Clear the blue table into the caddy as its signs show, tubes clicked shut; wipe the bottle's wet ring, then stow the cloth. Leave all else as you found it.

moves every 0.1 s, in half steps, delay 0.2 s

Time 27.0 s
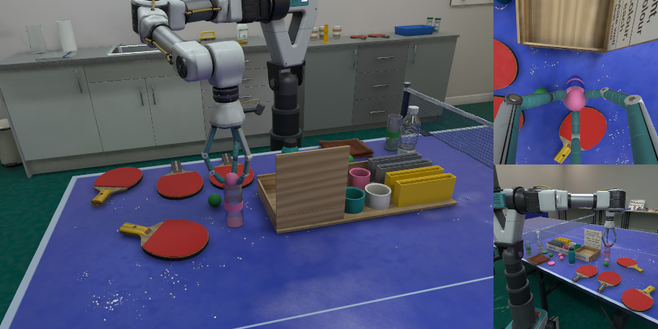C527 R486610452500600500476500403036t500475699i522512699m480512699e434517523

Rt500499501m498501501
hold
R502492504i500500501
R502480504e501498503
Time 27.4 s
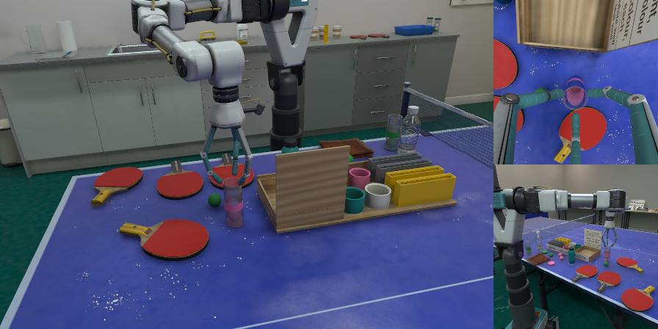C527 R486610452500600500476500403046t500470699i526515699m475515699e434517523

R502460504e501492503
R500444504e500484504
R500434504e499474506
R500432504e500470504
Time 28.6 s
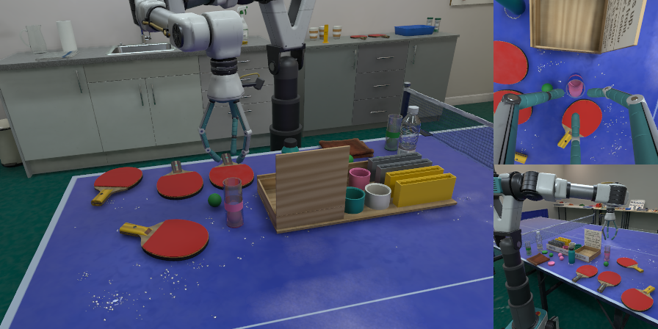C527 R486595452500600500476500403047t500470700i526515700m474515700e434511524

R510498515
R519500527
R534504549
R549506567
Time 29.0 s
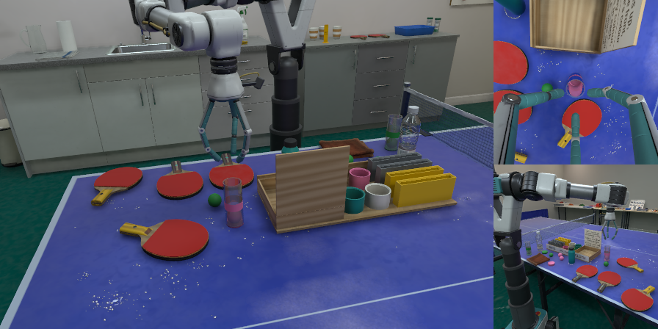C527 R486595453500600500476500403047t500470700i526515700m474515700e433511525

R563508587
R573510599501500498500
R578512606
R577512611
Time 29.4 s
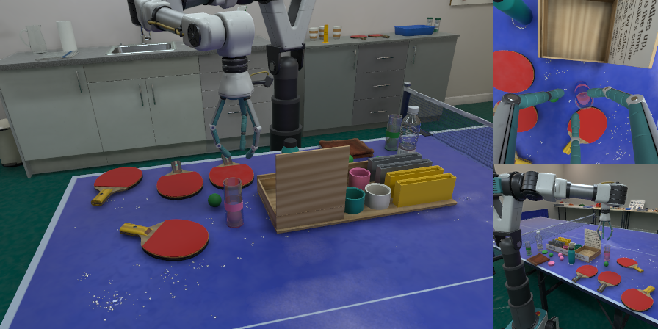C527 R493596462500600499476499403047t500470700i526515700m474515700e432511526

R579514612
R579514612
R578514613
R576514612
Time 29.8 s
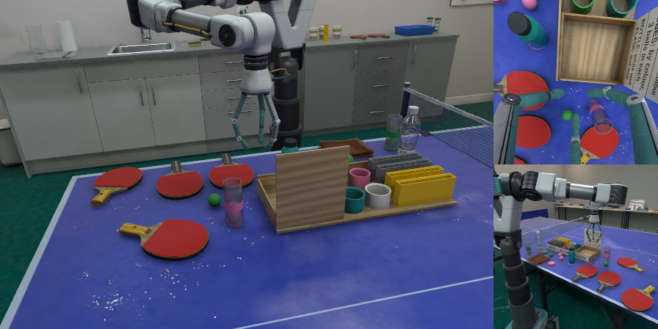C527 R507599481500600499476499403047t500470700i526515700m474515700e432512526

R576516612
R574518609e531524478
R567518600e533524478
R556518584
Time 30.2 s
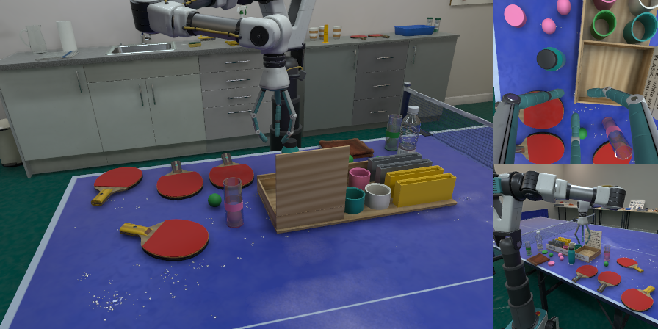C527 R518601497500600499476499403047t500470700i526515700m474515700e435515524

R541518562
R526518543
R514512524
R506506513
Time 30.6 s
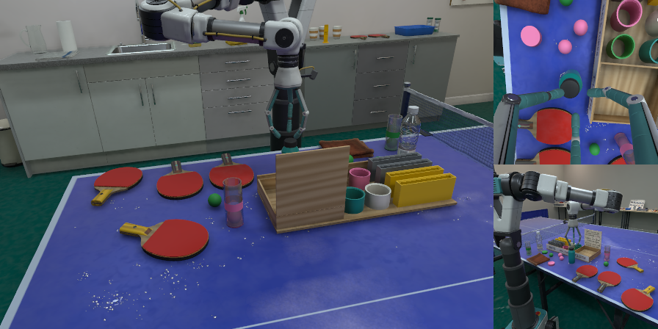C527 R528605512500600500476500403047t500470700i526515700m474515700e441520520

hold
hold
hold
hold
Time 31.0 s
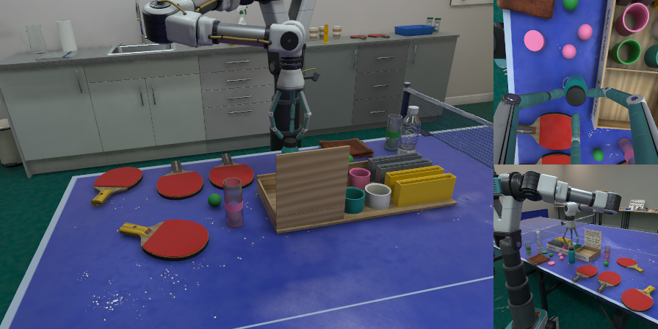C527 R530607514501600500476500403047t500470700i526515700m474515700e442521520

hold
hold
R499498502
hold
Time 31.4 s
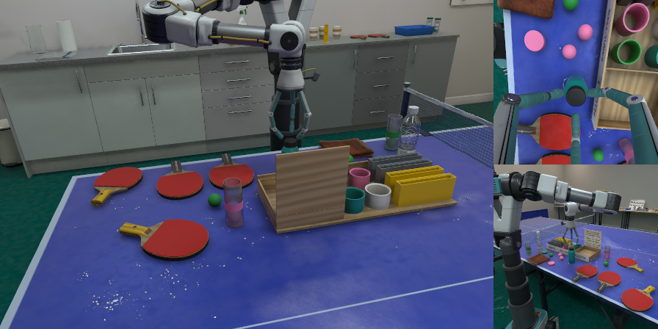C527 R530607514501600500476500403047t500470700i526515700m474515700e442521520

hold
hold
R501512503
R502526501
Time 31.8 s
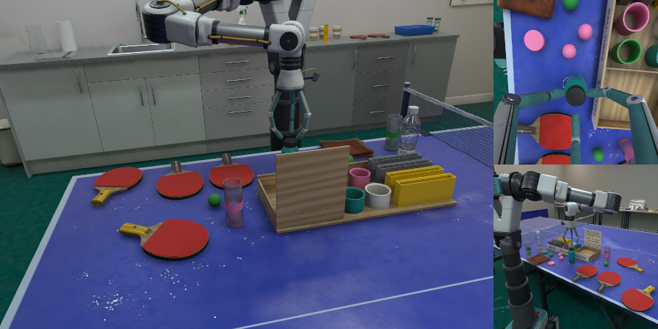C527 R529607514501600500476500403047t500470700i526515700m474515700e442521520

R502534504
R502532504t500503500i497498500m503499500
R502522504t500506500i495497500m505497500
R501512503i495497500
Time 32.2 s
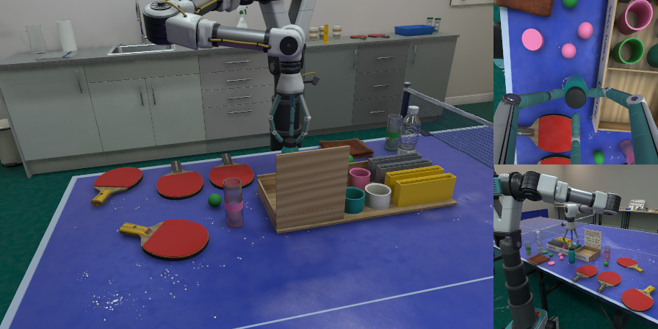C527 R529610514500600500476500403047t500470700i526515700m474515700e442522520

R501504503t500506500i495497500m505497500
Rt500503499i496498499m503498499
Rt500507498i491495497m509495497
Rt500511497i485492495m514492495
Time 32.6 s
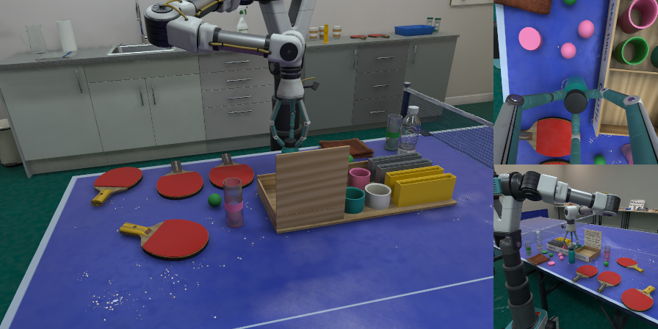C527 R530613514501600500476500403036t500476700i521512700m479512700e443523520

Rt500512496i484491494m516491494
hold
Rt500511497i485492495m514492495
hold
